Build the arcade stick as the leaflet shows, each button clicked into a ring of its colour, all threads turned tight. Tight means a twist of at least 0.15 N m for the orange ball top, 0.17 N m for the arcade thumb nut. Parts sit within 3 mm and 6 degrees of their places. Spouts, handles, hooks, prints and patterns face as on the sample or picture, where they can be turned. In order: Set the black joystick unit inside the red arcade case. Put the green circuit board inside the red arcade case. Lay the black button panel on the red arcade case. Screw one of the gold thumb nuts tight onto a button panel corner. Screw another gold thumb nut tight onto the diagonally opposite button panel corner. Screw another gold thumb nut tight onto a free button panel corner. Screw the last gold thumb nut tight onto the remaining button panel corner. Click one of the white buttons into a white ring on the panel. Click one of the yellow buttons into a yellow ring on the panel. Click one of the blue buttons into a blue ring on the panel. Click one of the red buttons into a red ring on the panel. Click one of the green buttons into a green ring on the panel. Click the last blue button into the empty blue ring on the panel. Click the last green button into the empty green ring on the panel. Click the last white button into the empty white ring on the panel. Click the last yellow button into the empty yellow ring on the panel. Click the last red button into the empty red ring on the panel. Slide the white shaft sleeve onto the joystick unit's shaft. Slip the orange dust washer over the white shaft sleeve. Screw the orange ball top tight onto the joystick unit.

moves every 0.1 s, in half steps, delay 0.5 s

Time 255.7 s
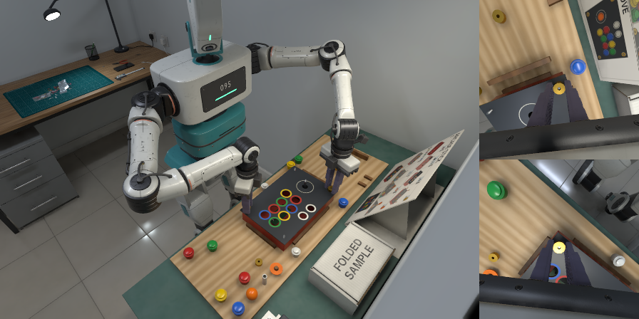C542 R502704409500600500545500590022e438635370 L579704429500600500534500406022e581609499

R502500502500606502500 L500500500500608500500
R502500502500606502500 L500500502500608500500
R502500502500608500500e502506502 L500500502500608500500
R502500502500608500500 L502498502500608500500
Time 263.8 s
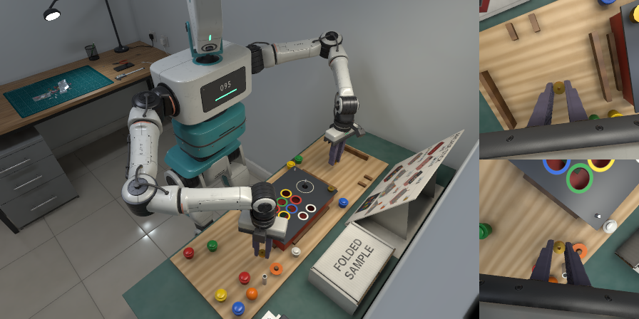C542 R514706369500600500599500484022e439636370 L588706468501600500425501434022e589612538

R536478524500422500500 L422478479500420502500e494480456
R534482522500420500500 L426482479500420502500e492476454
R528490520500422498500 L434488482500424500500
R518504514500432498500 L456504488500440500500
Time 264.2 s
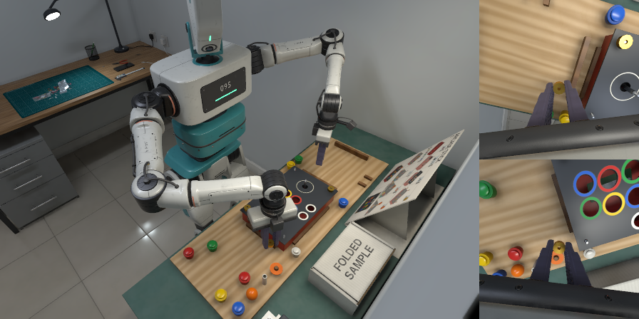C542 R521701374500600500590500544022e447634371 L571700463501600500476500403022e588608531

R508514506500446500500 L478516494498458502500
R504512502500470500500 L494514500498478502500
hold
L500500500
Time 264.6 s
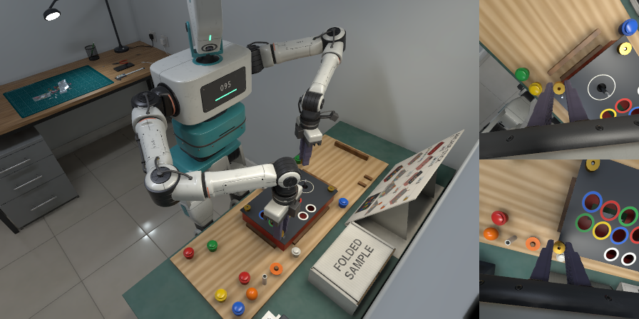C542 R528696380500600500549500587022e454631373 L555696459501600500535500406022e587604520

R498500500500500500500
L500502500
R500506498 L500506500
R500512496 L500512500
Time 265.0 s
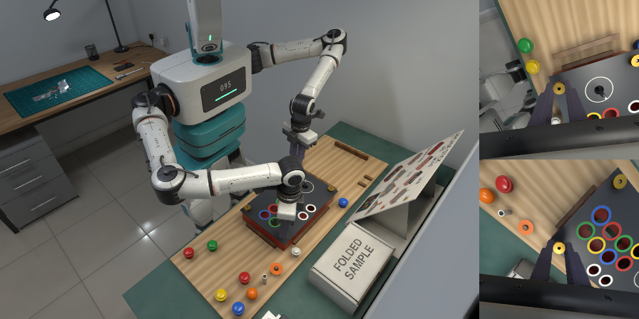C542 R530698381500600500518500598022e455632374 L551698457500600500558500419022e586605518

R500516498 L500516500
R500516500 L500516500
R500514500 L500514500
R500512500 L500512500
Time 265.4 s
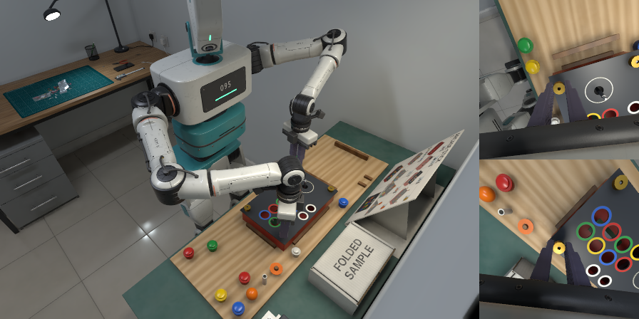C542 R530698381500600500518500598022e455632374 L551699457500600500558500419022e587605518

R498508500 L500508500
hold
hold
R498500500500514500500 L500504500500512500500
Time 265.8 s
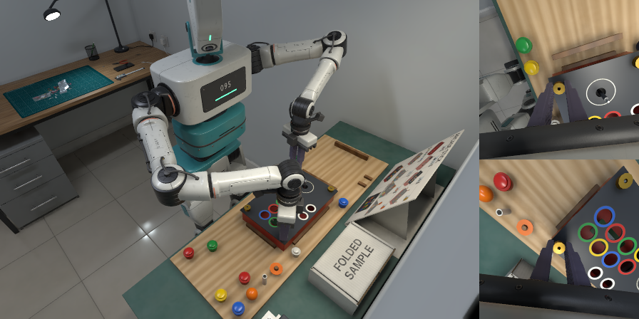C542 R530702381500600500518500598022e455633374 L550702457500600500558500419022e587607517

R498500500500532500500 L500504500500530500500
R498500500500564500500 L500504500500564500500e498498496
R498500500500594502500 L500504500500594500500
R498500500500608502500 L500504500500608500500
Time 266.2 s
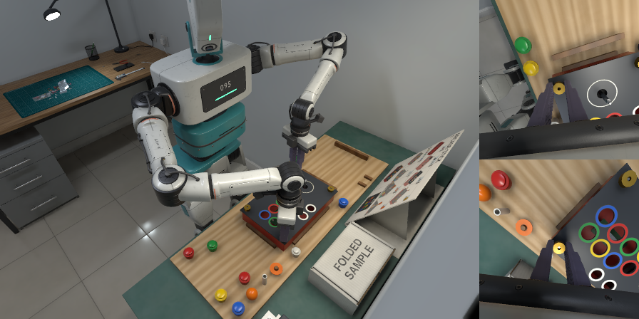C542 R530703381500600500518500598022e455634374 L550703457500600500558500419022e587607517

R498500500500610500500 L500504500500610500500
R498500500500610500500 L500504500500610500500e500498500
R498500500500610502500 L500504500500612500500
R498500500500610502500 L500504502500612500500
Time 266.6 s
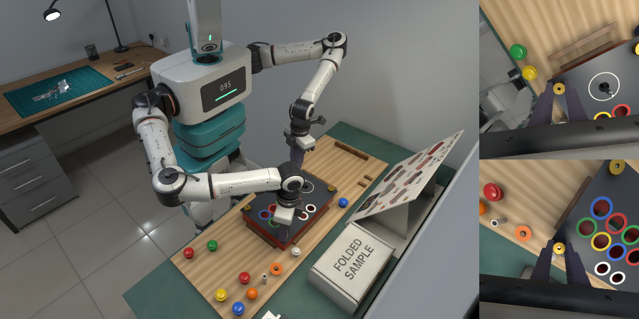C542 R530703381500600500560500580022e455635374 L550703457500600500517500401022e587607517

R498500500500610500500 L502504502500610500500
R498500500500610500500 L502504502500610500500e500500500
R498500500500610502500 L502504502500612500500
R498500500500608502500 L502504502500612500500
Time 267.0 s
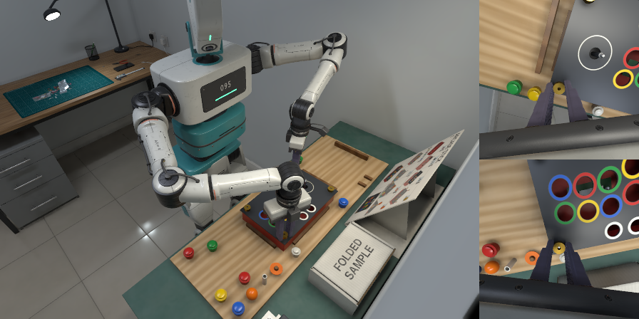C542 R530703381500600500598500520022e455636375 L550703457500600500447500415022e587607517

R498500500500608500500 L502504502500610500500
R498500500500610500500 L502504502500610498500e500498500
R498500500500610502500 L502504502500610498500
R498500500500610502500 L504504502502610500500
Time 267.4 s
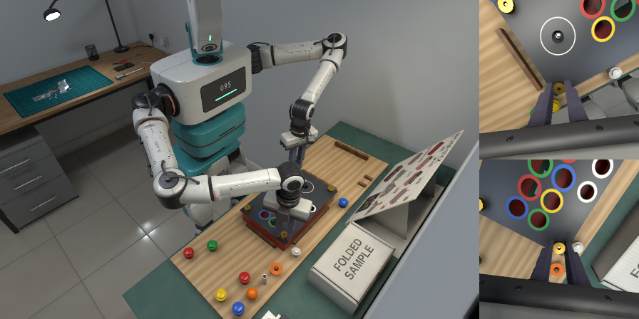C542 R530703381500600500580499441022e455638375 L550703457500600500402500482022e587607517

R498500500500610500500 L504504502502612500500
R498500500500610500500 L504504502500612498500e500498500
R498500500500610502500 L504504500500610498500
R498500500502610502500 L504504500500610498500
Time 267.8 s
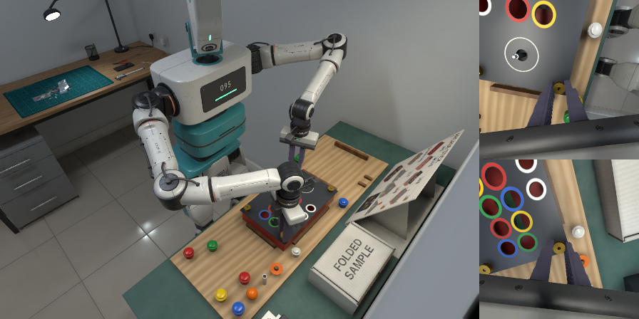C542 R530703381500600500511500401022e455640376 L550703457500600500421500561022e587608517

R498500500500610500500 L504504500500610500500
R498500500500610502500 L504504500500610498500e500502498
R498500500500608502500 L504504500500612498500
R498500500500608500500 L504504500500612500500
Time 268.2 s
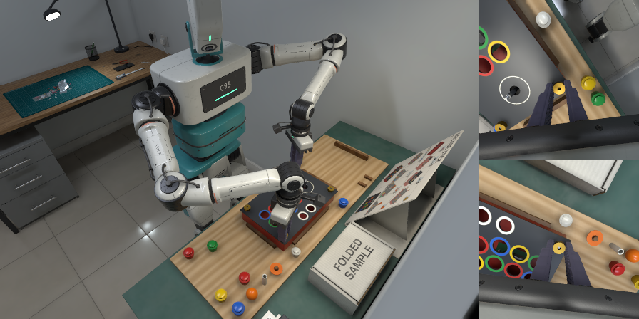C542 R530703381500600500434500425022e455642376 L550703457500600500492500600022e587608517

R498500500500610500500 L504502500500610500500e498496498
R498500500500610502500 L502502500500610498500
R498500500500604502510 L502504500500606500510
R498500500500578502509 L502504498500578500509
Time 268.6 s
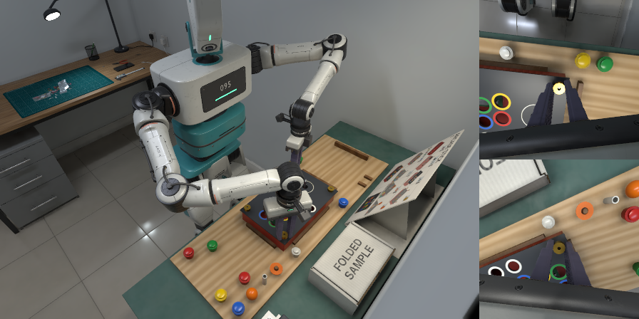C542 R530703381500600500400500499022e456645377 L550703458500600500568500574022e587609517

R498500500500544500500 L502502498500544500500
R500500500500508500500 L502502498500508500500
R502500500500474500500 L502502500500476500500
R502498500502436500500 L500500500500438498500e500494500
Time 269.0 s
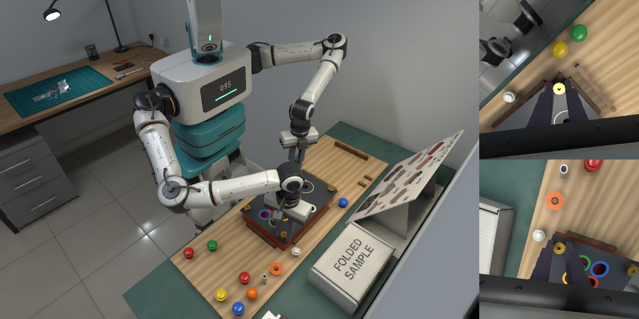C542 R530703381500600500431500573022e456648378 L550703458500600500600500500022e587609517

R500498500502406500500 L500500500500406498500
R498500500500394500500 L500500500500394500500
R500500500500390500500 L500500500498392500500e500496502
R502500500500390500500 L500500500498390500500
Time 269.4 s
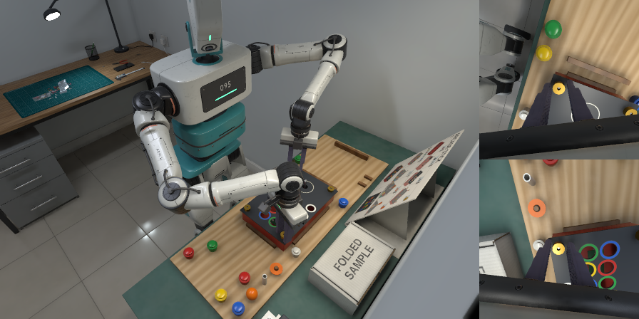C542 R530703380500600500450500587031e456648379 L551703457500600501597500477031e587609517

R500500500500390500500 L500500500500390500500
R500500500500390498500 L500500500500390500500e500496500
R500500500500392498500 L500500500500390500500
R498500500500392500500 L500500500500390500500
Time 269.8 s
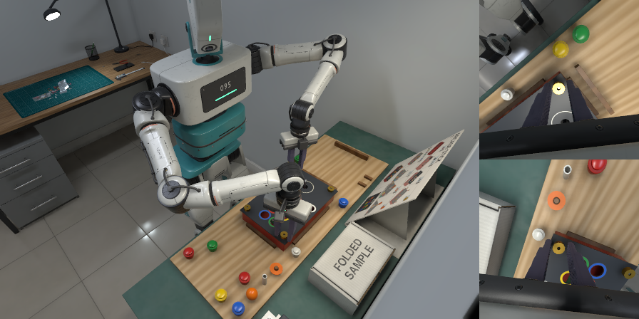C542 R530703381500600500406500534031e456645377 L551703457500600501590500544031e587609517

R500500500500390500500 L500500500500390500500
R502500500502390500500 L500500500500392500500e500496500
R500500500502390500500 L500500500500392500500
R500500500500390500500 L500500498500390500500
